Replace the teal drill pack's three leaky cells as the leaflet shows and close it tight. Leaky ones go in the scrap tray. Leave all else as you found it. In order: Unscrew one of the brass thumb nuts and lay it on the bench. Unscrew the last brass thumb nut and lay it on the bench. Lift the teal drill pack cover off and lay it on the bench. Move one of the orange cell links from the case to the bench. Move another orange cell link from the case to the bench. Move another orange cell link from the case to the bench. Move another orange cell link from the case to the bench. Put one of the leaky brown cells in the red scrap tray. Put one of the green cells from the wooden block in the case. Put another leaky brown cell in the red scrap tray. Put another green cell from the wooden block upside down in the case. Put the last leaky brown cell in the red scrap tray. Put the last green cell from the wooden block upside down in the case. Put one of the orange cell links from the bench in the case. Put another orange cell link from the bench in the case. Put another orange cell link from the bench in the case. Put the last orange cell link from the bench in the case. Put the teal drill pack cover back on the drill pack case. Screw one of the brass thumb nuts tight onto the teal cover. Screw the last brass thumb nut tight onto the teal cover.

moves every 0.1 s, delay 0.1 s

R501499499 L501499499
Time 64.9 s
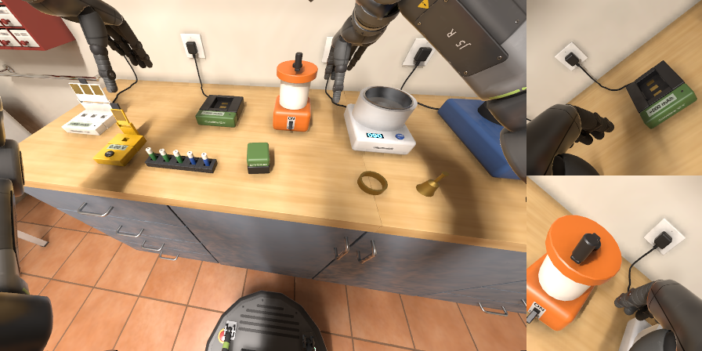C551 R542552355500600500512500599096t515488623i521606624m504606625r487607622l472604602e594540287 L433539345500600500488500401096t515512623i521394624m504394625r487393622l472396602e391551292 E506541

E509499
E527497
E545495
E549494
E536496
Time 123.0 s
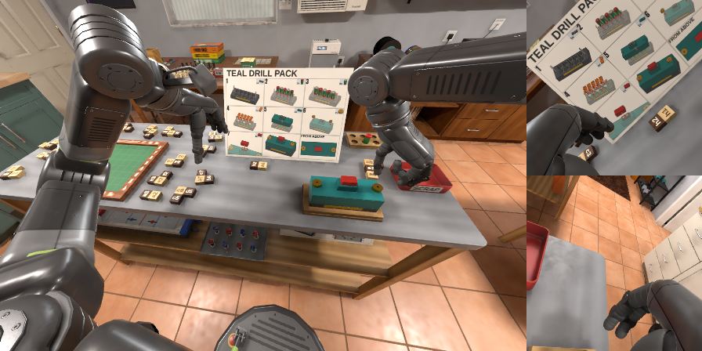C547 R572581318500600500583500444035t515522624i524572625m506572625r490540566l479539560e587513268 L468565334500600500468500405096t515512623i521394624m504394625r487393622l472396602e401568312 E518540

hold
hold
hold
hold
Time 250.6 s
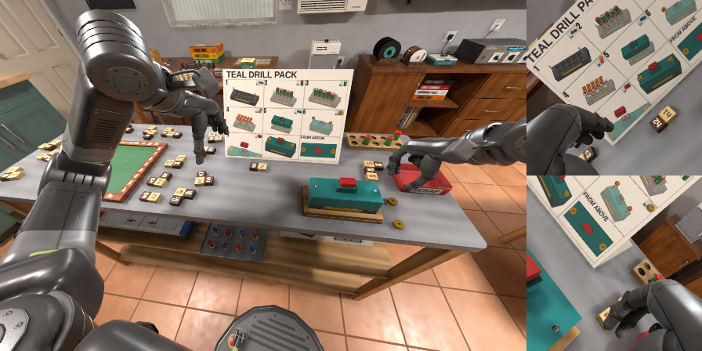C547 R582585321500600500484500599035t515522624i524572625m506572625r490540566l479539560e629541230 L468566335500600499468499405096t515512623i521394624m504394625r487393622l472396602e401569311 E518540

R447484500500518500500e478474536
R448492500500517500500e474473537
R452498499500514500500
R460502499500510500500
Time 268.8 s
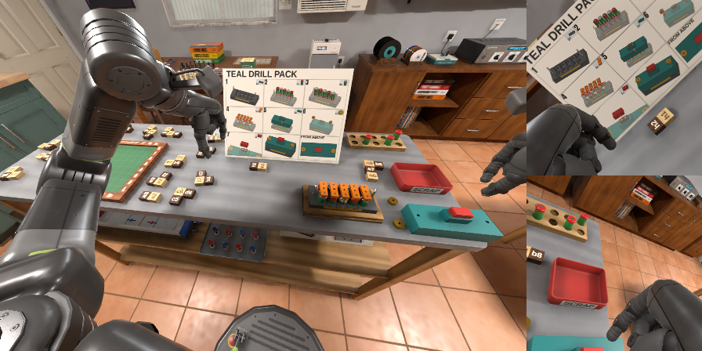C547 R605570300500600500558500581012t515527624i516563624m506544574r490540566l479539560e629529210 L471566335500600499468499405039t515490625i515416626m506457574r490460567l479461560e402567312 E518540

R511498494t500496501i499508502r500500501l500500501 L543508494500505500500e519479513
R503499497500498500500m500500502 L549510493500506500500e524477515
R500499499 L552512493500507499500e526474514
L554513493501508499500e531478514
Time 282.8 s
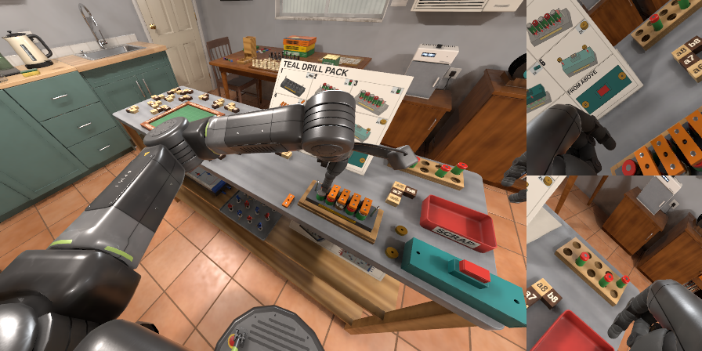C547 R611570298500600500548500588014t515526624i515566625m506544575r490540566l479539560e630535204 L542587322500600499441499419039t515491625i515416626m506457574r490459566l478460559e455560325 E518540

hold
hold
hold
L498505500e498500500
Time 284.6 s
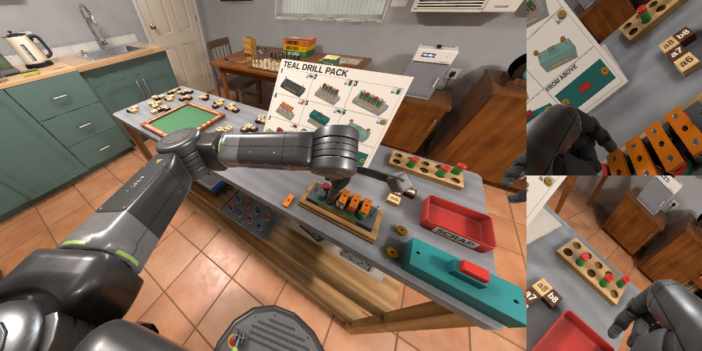C547 R611570298500600500548500588014t515526624i515566625m506544575r490540566l479539560e630535204 L545598321500600499441500419032t515486625i515422626m506457574r490459566l478460559e455566325 E518540

Lt500496500i500506500
Lt500496500i500501500
Lt500496500
Lt501494499i501508499
Lt501488498i502516497m500500497r500500497l501500498
Lt502482496i503522495
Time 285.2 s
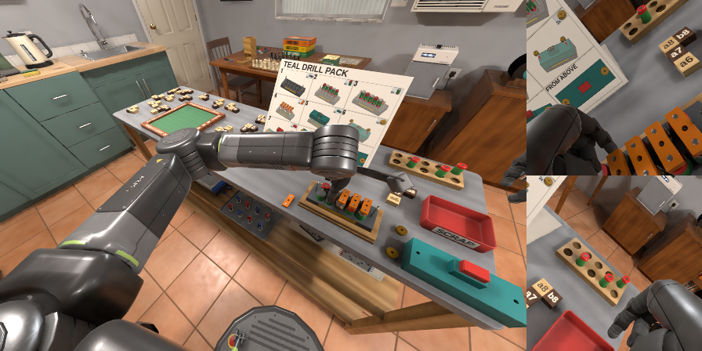C547 R611570298500600500548500588014t515526624i515566625m506544575r490540566l479539560e630535204 L545598321500600499441500419028t515483625i515423626m506457574r490459566l478460559e455565325 E518540

Lm500500497r500500497l501499497
Lt501481496i502521495m500500497r500500497
L499498499m500500497l500500498
L499493499m500500497r500500497l500500498
L499486499
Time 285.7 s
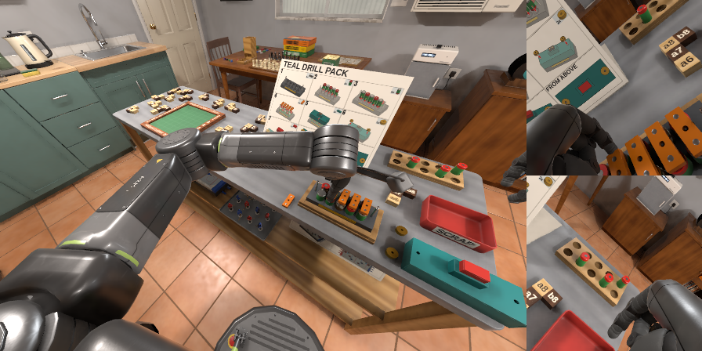C547 R611570298500600500548500588014t515526624i515566625m506544575r490540566l479539560e630535204 L545598321500600499441500419027t515482624i515425625m506457569r490459561l479460556e455566325 E518540

L499480499m500500497r500499497l500499498
L498479499
L496478500m500500497r500499498l500499498
L492477502
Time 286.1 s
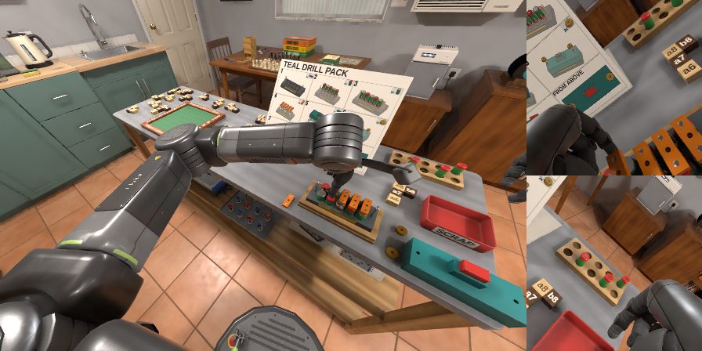C547 R611570298500600500548500588014t515526624i515566625m506544575r490540566l479539560e630535204 L545593321500600500441500419027t515482624i515425625m506457566r490459558l478459553e456563325 E518540

L481480504m500499498r500499498l500499498
L469484506e473492502
L456493509e456498502
L449503511e448504499
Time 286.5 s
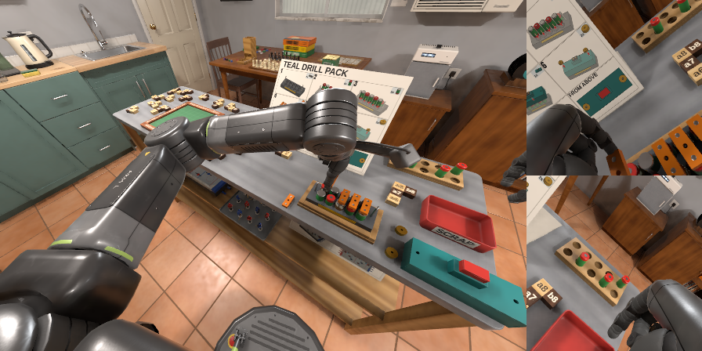C547 R611570298500600500548500588014t515526624i515566625m506544575r490540566l479539560e630535204 L539586323500600500441500419027t515482624i515425625m506456563r490458556l478458551e451559326 E518540

L446515511500500500500
L449523511
L456531509
L464537507
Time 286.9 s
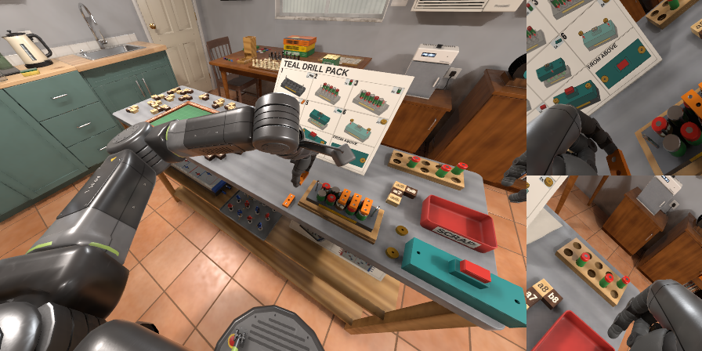C547 R611570297500600500548500588014t515526624i515566625m506544575r490540566l479539560e630535204 L520589327501600500441500419027t515482624i515425625m506456563r490458556l478458551e431563324 E518540

L475538504
L485534503
L494527501
L498521500
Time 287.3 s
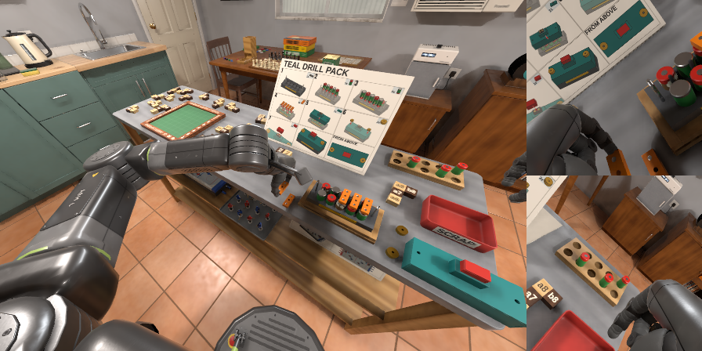C547 R611570297500600500548500588014t515526624i515566625m506544575r490540566l479539560e630535204 L510603329500600500441500419027t515482624i515425625m506456563r490458556l478458551e418571320 E518540

L500517499
L499514499
L499509499
Le498498500
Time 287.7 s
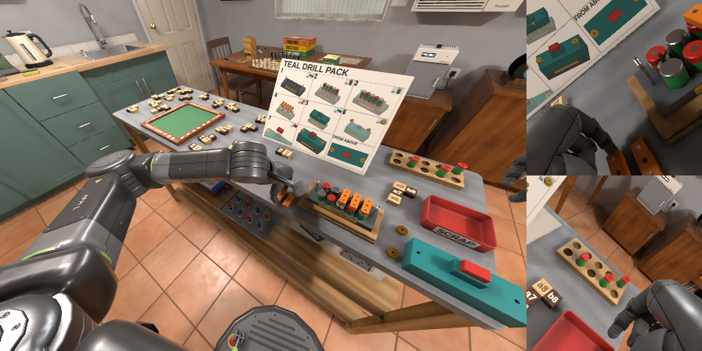C547 R611570297500600500548500588014t515526624i515566625m506544575r490540566l479539560e630535204 L510611330500600500441500419027t515482624i515425625m506456563r490458556l478458551e417575318 E518540

hold
hold
hold
Lt500490499i501510499
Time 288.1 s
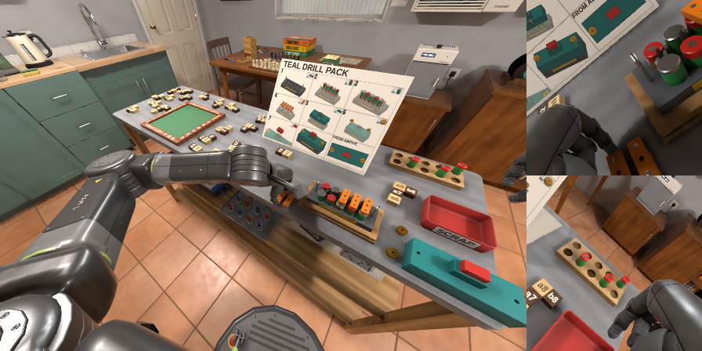C547 R611570298500600500548500588014t515526624i515566625m506544575r490540566l479539560e630535204 L510612330500600500441500419027t515482624i515425625m506456563r490458556l478458551e417574318 E518540

Lt500499500i500501500
Lt500501500i500499500
Lt500502500i500499500
Lt500502500i500498500
Lt500502500i500498500
Lt500506500i500494500m500501504r500500503l501502502
Lt500505500m500501507r500501503l500501503
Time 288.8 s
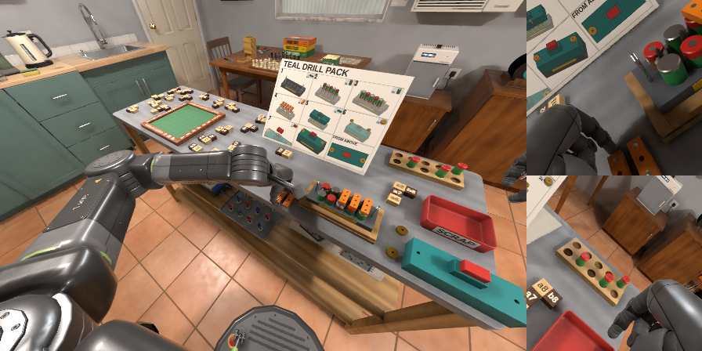C547 R611570298500600500548500588014t515526624i515566625m506544575r490540566l479539560e630535204 L510612330500600500441500419032t515486624i514422625m506456563r490458556l478458551e417574318 E518540

Lm500501507r500502507l501502506
Lm500500506l500501504
Lm500500504r500500504
L499498500r500500502l500500502
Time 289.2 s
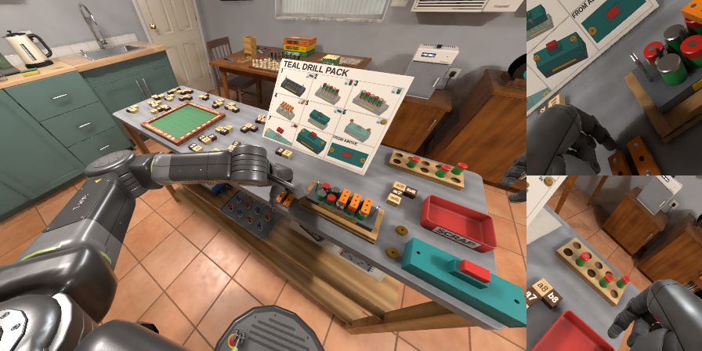C547 R611570298500600500548500588014t515526624i515566625m506544575r490540566l479539560e630535204 L510612330500600500441500419039t514490624i514417625m506457571r490460562l479460556e417574318 E518540

Lm500500502r500500502
Lr500500502l500500502
L499498499
L499497499
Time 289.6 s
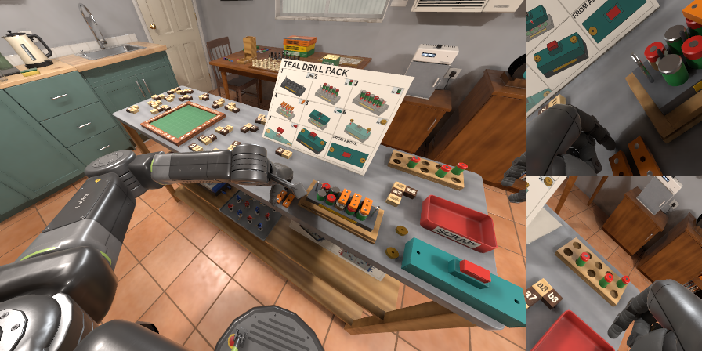C547 R611570298500600500548500588014t515526624i515566625m506544575r490540566l479539560e630535204 L510612330500600500441500419039t515491624i514417625m506457574r490460565l478460559e417574318 E518540

L499492499l501501501
L499485499
L500474499
L503465498
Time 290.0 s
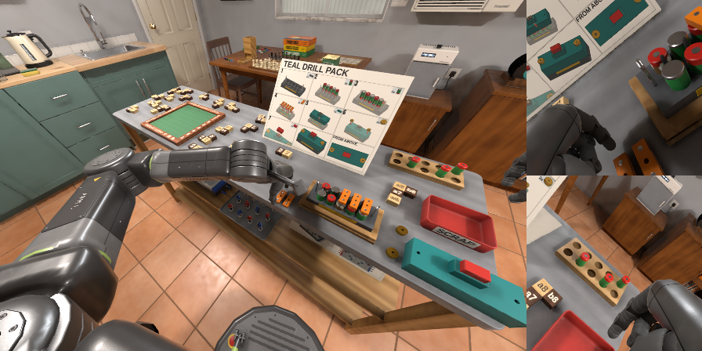C547 R611570298500600500548500588014t515526624i515566625m506544575r490540566l479539560e630535204 L510608330500600500441500419039t515491624i514417625m506457574r490459566l479461560e417573319 E518540

L510459496
L521457493
L533461489
L546468486e554478514
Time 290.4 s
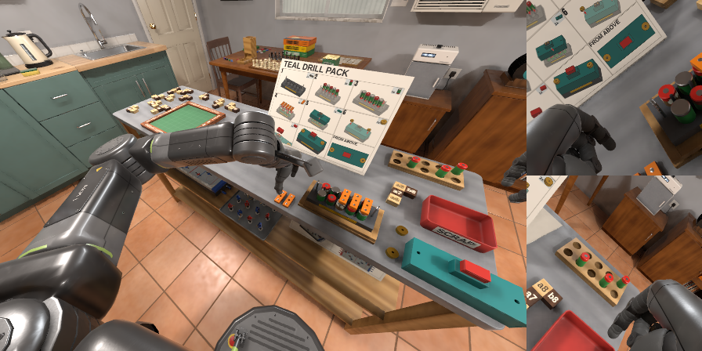C547 R611570298500600500548500588014t515526624i515566625m506544575r490540566l479539560e630535204 L517592328500600500441500419039t515491624i514417625m506457574r490460566l479461560e427565323 E518540

L554478483
L558488482
L554496482
L548501485
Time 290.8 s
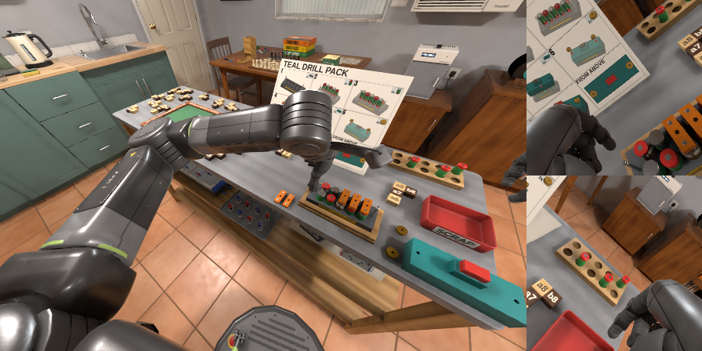C547 R611570298500600500548500588014t515526624i515566625m506544575r490540566l479539560e630535204 L535586322500600499441499419039t515491624i514417625m506457574r490460566l479461560e445560326 E518540

L538504488
L527505491
L516504494
hold
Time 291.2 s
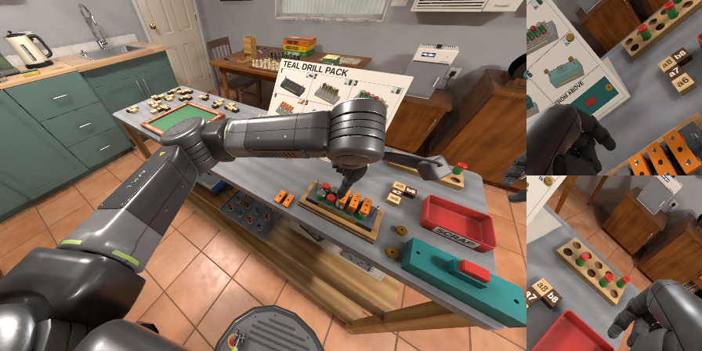C547 R611570298500600500548500588014t515526624i515566625m506544575r490540566l479539560e630535204 L549588318500600500441499419039t515491624i514417625m506457574r490460566l479461560e461560324 E518540

hold
hold
L499505499
L499511499e498504500
